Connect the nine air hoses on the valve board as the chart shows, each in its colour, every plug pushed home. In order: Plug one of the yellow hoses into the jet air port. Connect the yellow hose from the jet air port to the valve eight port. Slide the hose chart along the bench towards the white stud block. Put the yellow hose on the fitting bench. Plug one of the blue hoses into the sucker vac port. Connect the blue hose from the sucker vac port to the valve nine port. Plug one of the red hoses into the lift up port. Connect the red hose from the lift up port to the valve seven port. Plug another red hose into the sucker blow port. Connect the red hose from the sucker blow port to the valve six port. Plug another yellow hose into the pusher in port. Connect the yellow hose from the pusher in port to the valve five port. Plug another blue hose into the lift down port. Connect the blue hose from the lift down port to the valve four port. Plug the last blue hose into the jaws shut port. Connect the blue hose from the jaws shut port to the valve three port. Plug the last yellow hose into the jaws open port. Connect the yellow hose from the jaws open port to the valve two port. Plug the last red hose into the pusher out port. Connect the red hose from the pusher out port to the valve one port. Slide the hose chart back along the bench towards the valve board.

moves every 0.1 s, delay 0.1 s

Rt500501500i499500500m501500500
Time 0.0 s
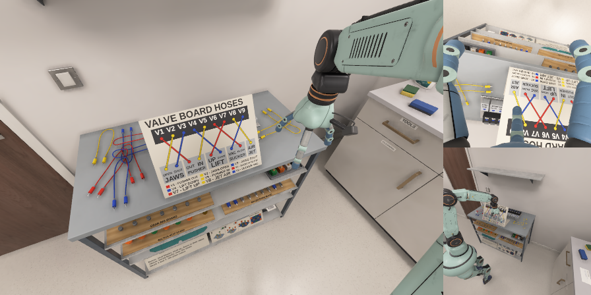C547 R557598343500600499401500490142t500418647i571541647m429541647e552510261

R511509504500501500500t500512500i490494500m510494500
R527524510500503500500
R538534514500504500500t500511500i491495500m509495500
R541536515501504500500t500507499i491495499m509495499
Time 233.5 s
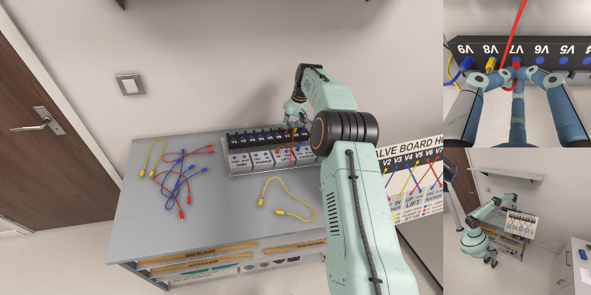C547 R577642414500600509407497536001t500491647i506503645m493506647e564569323

Rt500511494i489494493m513491491
Ri488494493m513490491
hold
Rt500514493i485492491m516489489
Rt500520487i477487482m524484480
Rt500523485i475486479m527482477
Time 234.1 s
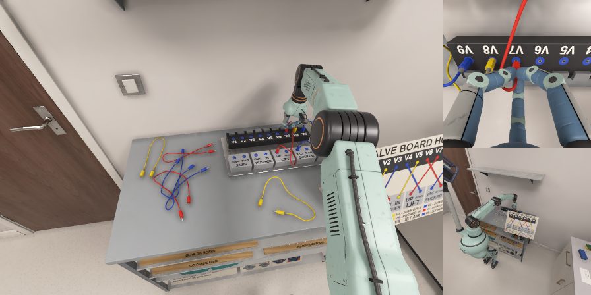C547 R577643414500600509407497536001t500491646i506503645m493506646e564569323

R500506500
R501509500
R501511501
R501512500
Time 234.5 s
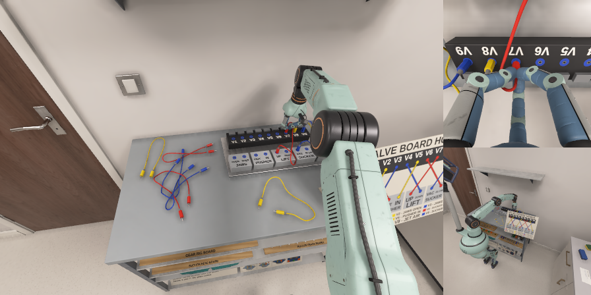C547 R577644414500600509407496536000t500492646i506503645m494507646e564569324

R500515500
R501517501
hold
hold
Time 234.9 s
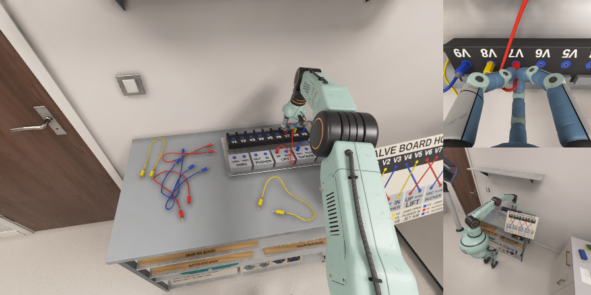C547 R577645415500600509407496536000t500492646i506504645m494507646e564570324

R500508501
R500504501
hold
R500504501
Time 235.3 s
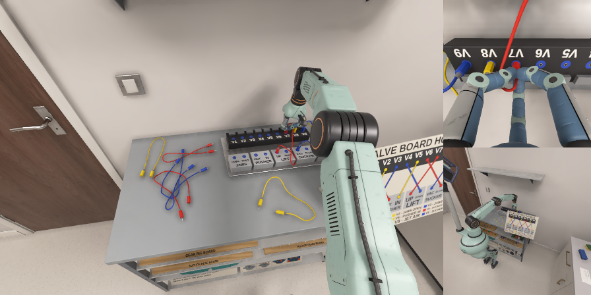C547 R577645414499600509407496536000t500492646i506503645m494507646e564570324

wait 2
R500503501t500518488i479488483m523484481
Rt500502496i495497494m506493492
R500502501t500482500i515509501m485505499
R500501501t500477501i522513502m478510501
R500496500t500474502i525516503m475512502
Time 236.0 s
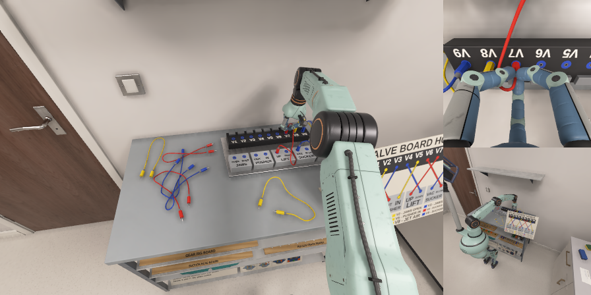C547 R577646414500600508407497536011t500484645i510506644m490507644e564570324

R501490499t500480501i515509502m485508502
R501482499t500486500i506503501m494503501
R501475499
R500470495498500500500t500496500i499499500m501500500
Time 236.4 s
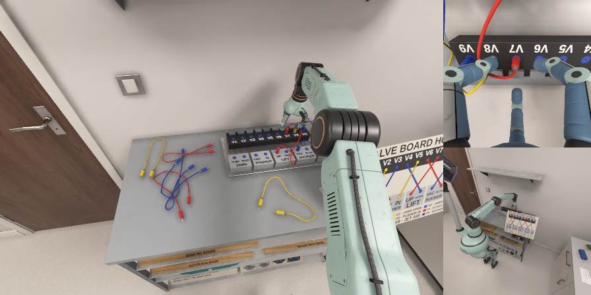C547 R577640414500600509407497536056t500461646i530517647m470517647e564569323

R499466489497500500500t500499500
R498464487496500500500t500502501
R498466487496500500500t500506501
R499480492497500500500t500507500
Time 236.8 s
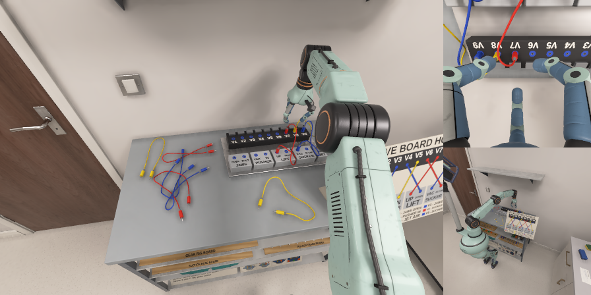C547 R576625410500600504407498537055t500460647i529516647m471517647e564563321

Rt500506500
R500500500
hold
R496501498t500506500i495497500m505497500
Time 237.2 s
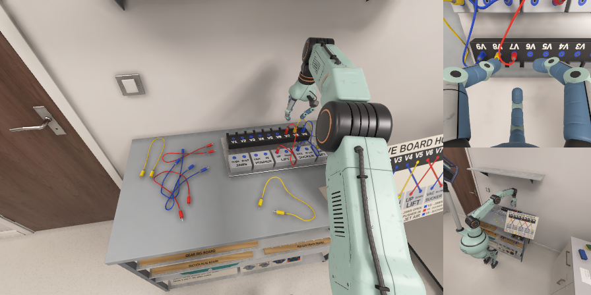C547 R576622408500600503407499537051t500467647i529516647m471517647e564562320

R481503488500499500500t500502499i498499499m502499499
R466505476499497500500t500507498i491495497m509495497
R457505469499496499500t500505500i496498500m504497500
R457506469499496499500t500503501m503498501
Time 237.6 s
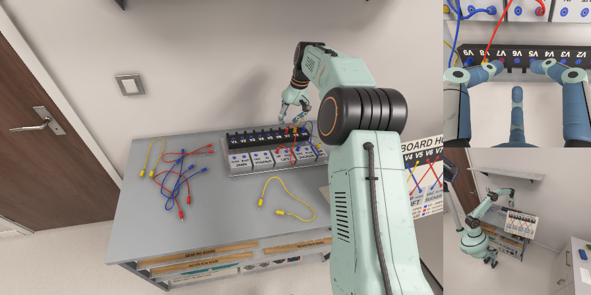C547 R566623401500600502406499534039t500472646i524513645m476514645e559552316

R457506470499496500500t500502501i499499502m501499502
R457507470499496500500t500504501i497498501m503498501
R456506470499496500500t500505498i494497498m506497498
R457506470499495500500t500512495i486492493m514492493
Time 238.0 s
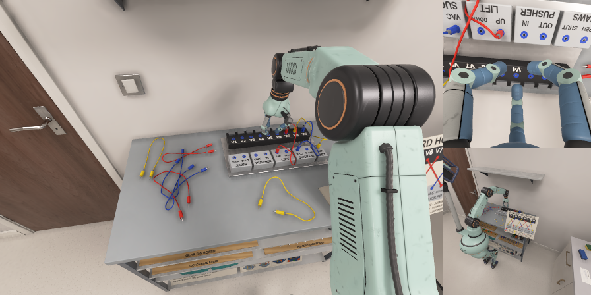C547 R547626388501600501404500528032t500476647i521512647m479512647e550538305

R457506470499495500500t500501500i499500500m501499500
R457507470499495500500
R457507470499495500500
R457506470499495501500
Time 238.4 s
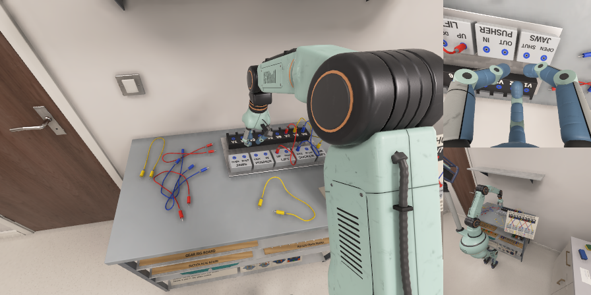C547 R528629375501600501402501521024t500479646i517510646m483510646e543530298

R456506470499495501500
R457506470499495500500
R457507470499495500500
R457506470500494501500
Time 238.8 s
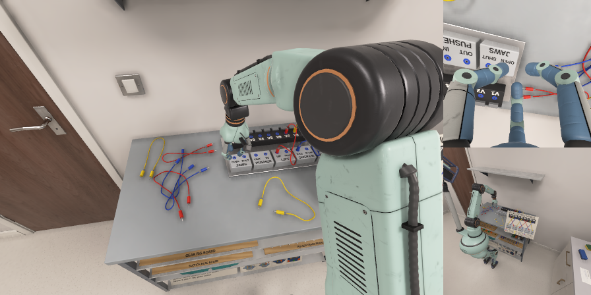C547 R509632362502600500401502513027t500478647i519511647m481510647e536527291

R457506470500494501500
R457507470499494501500
R457510471499494501500
R459514471500495501500
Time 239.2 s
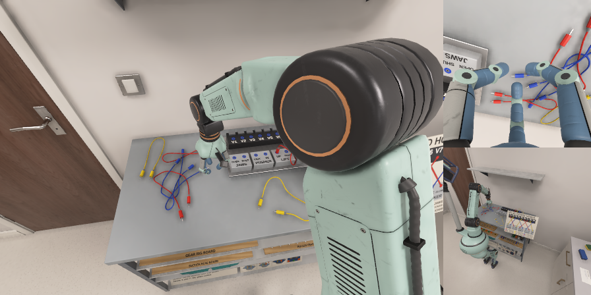C547 R491635349501600500400501504027t500478647i519511647m481510647e529525287

R461521472500495501500
R464528475499494501500
R467535478499494501500
R473536481500494501500
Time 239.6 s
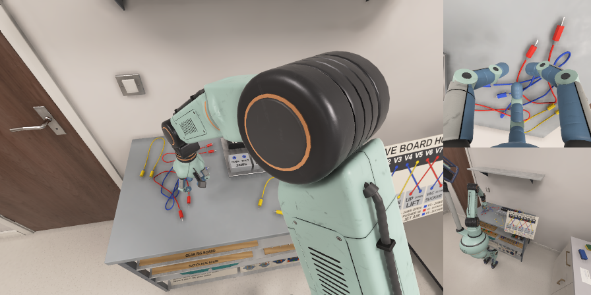C547 R474645338501600500400501496027t500478647i519511647m481510647e521528286

R484523489500496501500
R495508496
hold
hold
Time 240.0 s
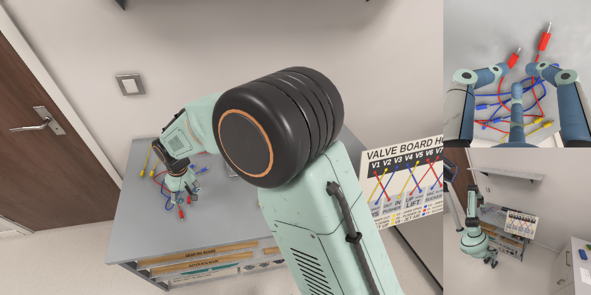C547 R469653334500600500400500491027t500478647i519511647m481510647e514532288

R502510501t500501500i499499500m501500500
R504520501t500504499i495497498m505497498
R503522500500499500500t500501500i500499500m501500500
R501517500i500500501
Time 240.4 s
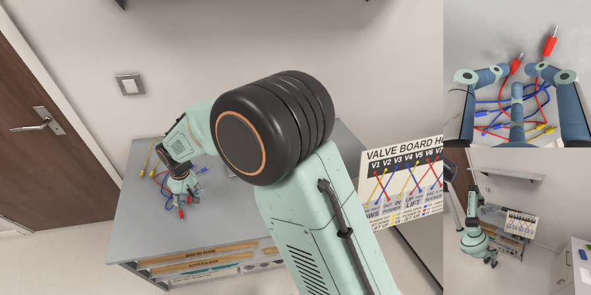C547 R470658334500600500400500491023t500480646i517510646m483509646e514534289

R501511500i502501501
R501505500
R500503500
hold
hold
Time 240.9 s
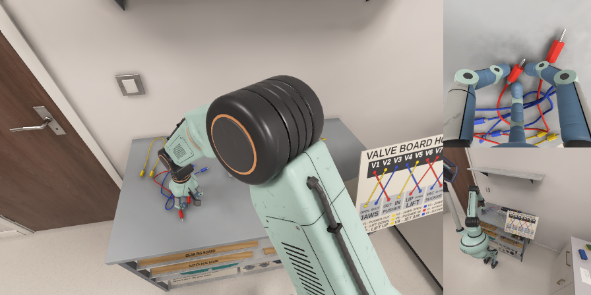C547 R470662334500600500400500491024t500480646i518510646m483510646e512536291

Rt500504500i496498500m504498500
hold
hold
Ri496498500m504497500
Rt500502499i497498498m503498498
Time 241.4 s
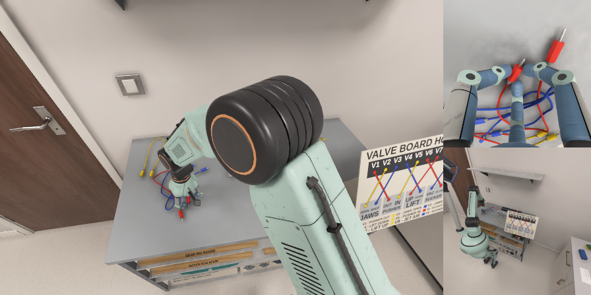C547 R470662334500600500400500491019t500483646i515509646m485509647e512536291

Rt500508496i490494494m511494494
Rt500514493i484490490m517490489
Rt500516492i484490490m517488488
Ri491492494m514488490
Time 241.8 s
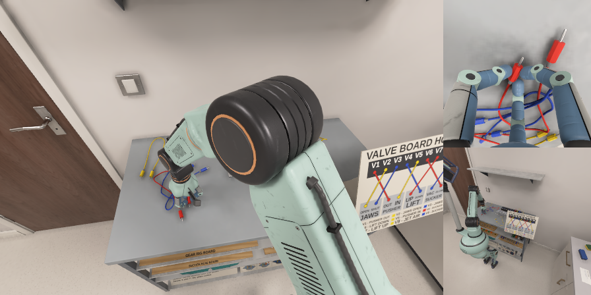C547 R470662334500600500400500491011t500484645i509506643m490508645e512536291

Ri494492496m507490495
Ri494491496m506489495
hold
Rt500516492i495490495m506488494
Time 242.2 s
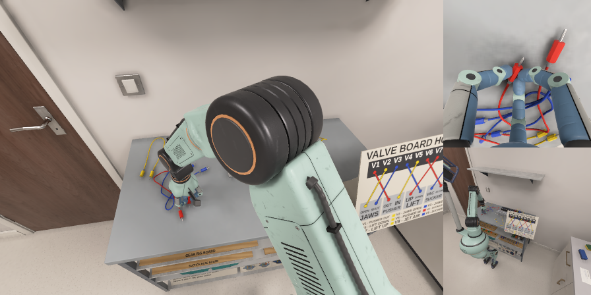C547 R470662334500600500400500491007t500484645i506506643m494507643e512536291

hold
R500501499t500515492m505487494
R500500499
Rt500516492i496490496
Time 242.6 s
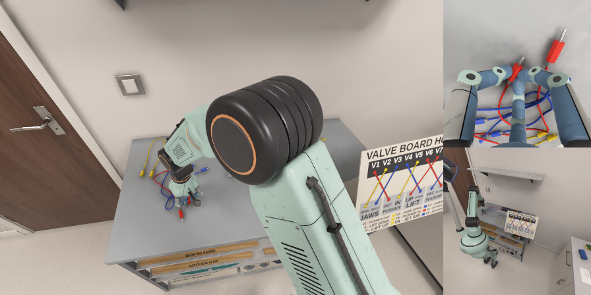C547 R470662334500600500400500491006t500484645i506506643m494506643e512536291

R500497500i497489496m504486495
R500491500
R499480503500505500500
R496467507500513500500
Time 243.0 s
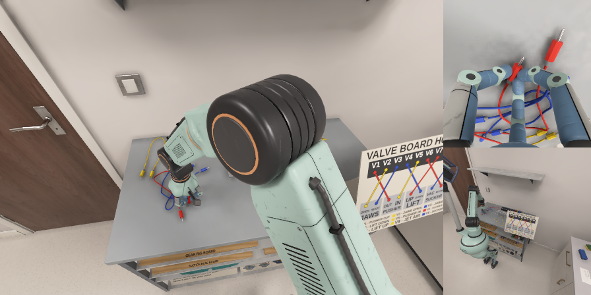C547 R470660334500600500400500491006t500484646i507505643m494506644e513535290

R494459511500519500500t500517491i498490496m503486494
R492457512500521500500
R492457512500521500500
R493457512499521500500i499489497m502486495
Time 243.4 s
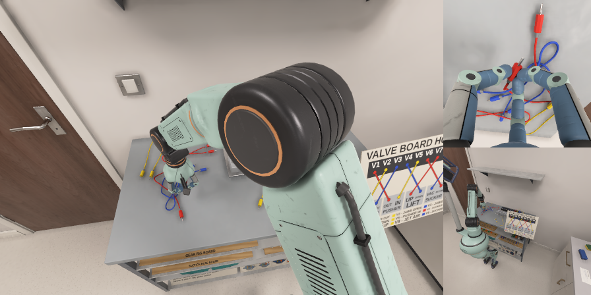C547 R467644338500600500401500515006t500484646i507505643m494506644e516530287

R493457512500521501500
R493457511502521502500i500489497
R493457510504521505500t500515493i489493492m512492491
R493456509506521507500
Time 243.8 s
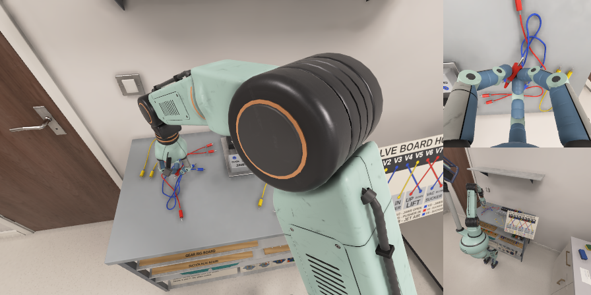C547 R464625343499600502411498545006t500483646i507505643m493505644e519527283

R493457509507520508500
R492457509507520509500
R492456508507520510500
R493457507506520511500i490491491
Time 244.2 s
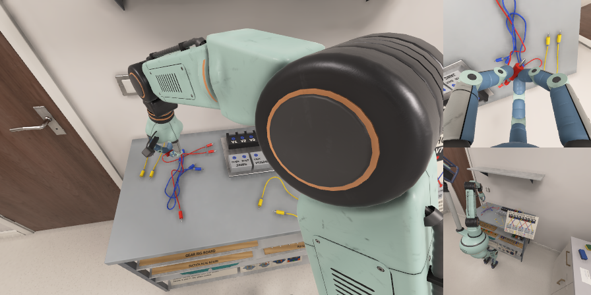C547 R461606348489598514431483570006t500485645i506507644m495507644e524521277

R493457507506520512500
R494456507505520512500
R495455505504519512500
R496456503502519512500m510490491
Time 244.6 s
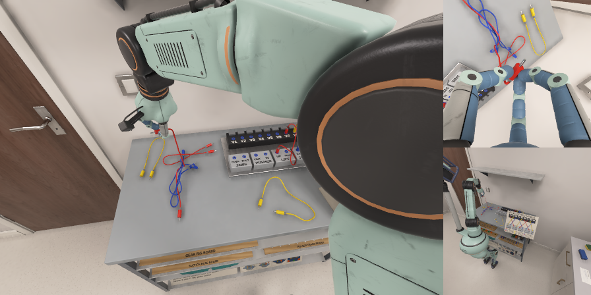C547 R457587351479594527459466585006t500486645i506507643m495507643e529516271

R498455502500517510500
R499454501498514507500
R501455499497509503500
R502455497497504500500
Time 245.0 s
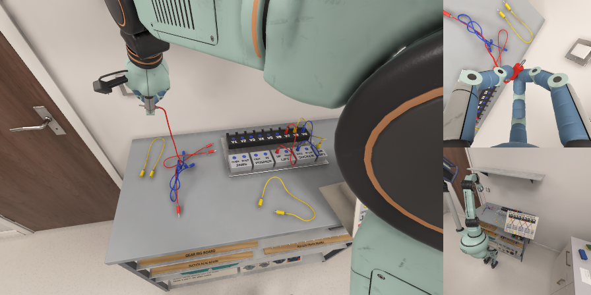C547 R456568353473590534487462591006t500485645i506507643m495507643e532514268

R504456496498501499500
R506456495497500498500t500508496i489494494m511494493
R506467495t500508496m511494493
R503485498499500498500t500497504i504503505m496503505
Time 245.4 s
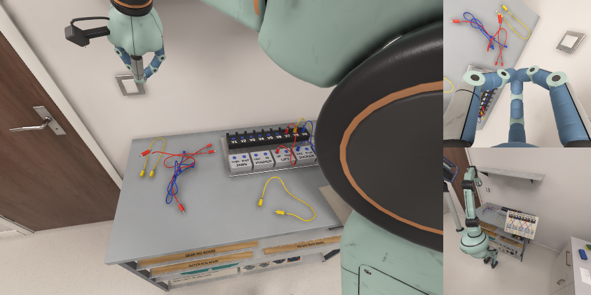C547 R458548351475592531490466593000t500492643i506502641m495503642e529516270

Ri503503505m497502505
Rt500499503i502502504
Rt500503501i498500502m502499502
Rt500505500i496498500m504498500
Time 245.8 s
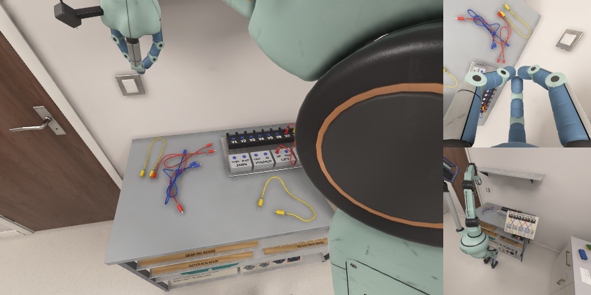C547 R458544350477592530489467594005t500489646i509505646m491505646e528516271

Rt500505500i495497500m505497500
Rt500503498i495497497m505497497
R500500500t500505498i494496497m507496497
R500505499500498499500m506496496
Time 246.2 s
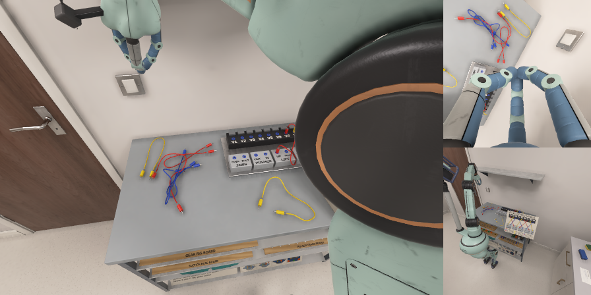C547 R458544350477592530489467594000t500492647i507504647m493504648e528517271

R500523495501491496500t500500499i499500498m501500498
R501541491502483493500t500491499i507504499m493504499
R502548489502478491500t500486499i512507499m488507499
R501550489501475489500t500487500
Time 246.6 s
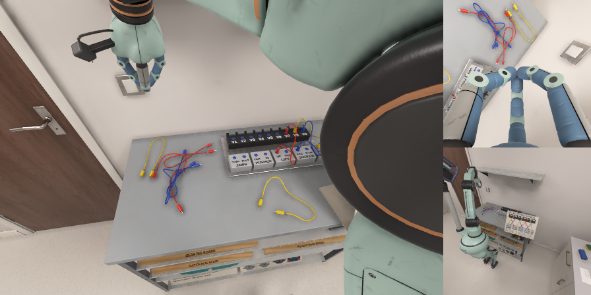C547 R459556348479594528471467590005t500488646i509505646m491505646e530515268

R501550489501474489500
R501550489501474490500
R501550488501473491500
R501550489500473491500m499501500
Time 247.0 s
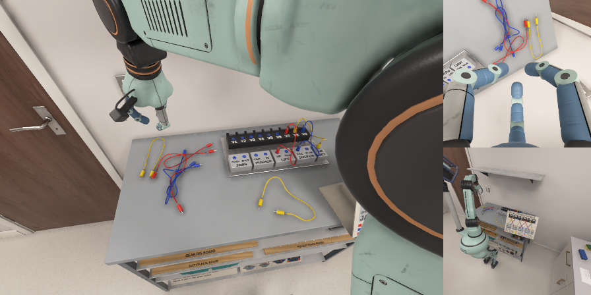C547 R460578342483596522434473570027t500478646i518510646m482510646e532514267

R501550489500473491500
R501550489500473491500
R501550489499473492500
R501550489498473493500
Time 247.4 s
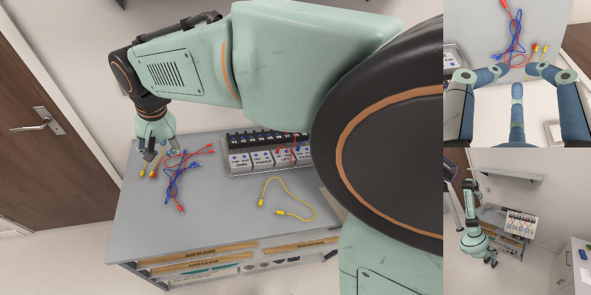C547 R460600337488598516409483537028t500478646i519511646m481511646e529515269

R501550490498473493500
R501551490499473493500
R501550489498473494500
R501549489498473495500
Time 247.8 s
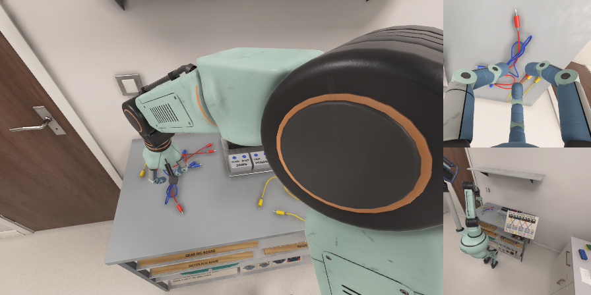C547 R461622332493599510400494498028t500478646i519511646m481511646e524519274

R502549489497473495500
R502550489497473495500
R501550489497473496500
R501545490497476497500
